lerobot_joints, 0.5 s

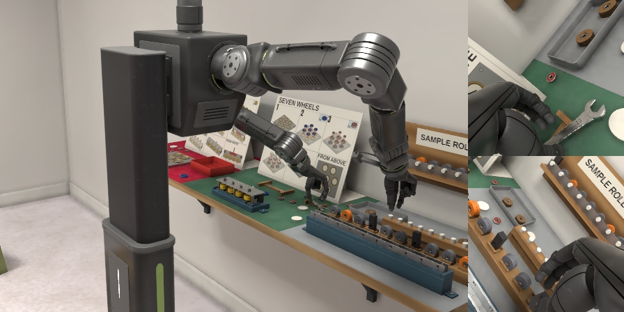R joints -20 102 -21 119 41 -16 49, 401 -380 151, 0 0 -100, 96 29 0, 16, tips 12 25 104, 20 54 105, 5 54 106, -8 33 55, -18 33 50. L joints 58 21 -98 85 21 -53 75, 522 10 30, 0 0 -100, -96 27 0, 24, tips 12 -21 105, 20 -58 105, 6 -58 105, -8 -34 55, -18 -32 50. Torso joints 825. Base. Camera -706 -1219 640, 57 78 -27, 81 -59 1
{"right_j1.pos": -19.7, "right_j2.pos": 101.6, "right_j3.pos": -20.9, "right_j4.pos": 119.1, "right_j5.pos": 41.3, "right_j6.pos": -16.5, "right_j7.pos": 49.2, "right_grip.pos": 20, "right_thumb_x.pos": 12.3, "right_thumb_y.pos": 25.0, "right_thumb_z.pos": 104.3, "right_index_x.pos": 20.1, "right_index_y.pos": 53.7, "right_index_z.pos": 105.4, "right_middle_x.pos": 5.0, "right_middle_y.pos": 54.1, "right_middle_z.pos": 105.7, "right_ring_x.pos": -8.3, "right_ring_y.pos": 33.5, "right_ring_z.pos": 55.4, "right_little_x.pos": -18.0, "right_little_y.pos": 33.1, "right_little_z.pos": 50.2, "left_j1.pos": 57.7, "left_j2.pos": 21.2, "left_j3.pos": -97.8, "left_j4.pos": 84.7, "left_j5.pos": 21.2, "left_j6.pos": -53.2, "left_j7.pos": 75.0, "left_grip.pos": 30, "left_thumb_x.pos": 12.5, "left_thumb_y.pos": -20.8, "left_thumb_z.pos": 104.6, "left_index_x.pos": 19.8, "left_index_y.pos": -57.6, "left_index_z.pos": 105.4, "left_middle_x.pos": 5.6, "left_middle_y.pos": -57.6, "left_middle_z.pos": 105.2, "left_ring_x.pos": -8.0, "left_ring_y.pos": -33.6, "left_ring_z.pos": 55.0, "left_little_x.pos": -17.8, "left_little_y.pos": -32.2, "left_little_z.pos": 49.5, "t1.pos": 824.7, "forward.pos": 0.0, "left.pos": 0.0, "turn_left.pos": 0.0}

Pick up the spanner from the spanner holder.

{"right_j1.pos": -19.4, "right_j2.pos": 101.8, "right_j3.pos": -21.2, "right_j4.pos": 119.2, "right_j5.pos": 41.3, "right_j6.pos": -16.4, "right_j7.pos": 49.3, "right_grip.pos": 20, "right_thumb_x.pos": 12.3, "right_thumb_y.pos": 24.6, "right_thumb_z.pos": 104.4, "right_index_x.pos": 20.1, "right_index_y.pos": 53.8, "right_index_z.pos": 105.3, "right_middle_x.pos": 5.0, "right_middle_y.pos": 54.2, "right_middle_z.pos": 105.7, "right_ring_x.pos": -8.3, "right_ring_y.pos": 33.4, "right_ring_z.pos": 55.3, "right_little_x.pos": -17.8, "right_little_y.pos": 33.1, "right_little_z.pos": 50.3, "left_j1.pos": 58.0, "left_j2.pos": 20.4, "left_j3.pos": -99.9, "left_j4.pos": 82.5, "left_j5.pos": 21.4, "left_j6.pos": -50.4, "left_j7.pos": 75.0, "left_grip.pos": 30, "left_thumb_x.pos": 12.9, "left_thumb_y.pos": -21.1, "left_thumb_z.pos": 104.8, "left_index_x.pos": 19.9, "left_index_y.pos": -57.5, "left_index_z.pos": 105.4, "left_middle_x.pos": 5.5, "left_middle_y.pos": -57.1, "left_middle_z.pos": 105.4, "left_ring_x.pos": -8.0, "left_ring_y.pos": -33.6, "left_ring_z.pos": 55.1, "left_little_x.pos": -17.2, "left_little_y.pos": -32.3, "left_little_z.pos": 48.6, "t1.pos": 823.8, "forward.pos": 0.0, "left.pos": 0.1, "turn_left.pos": 0.0}
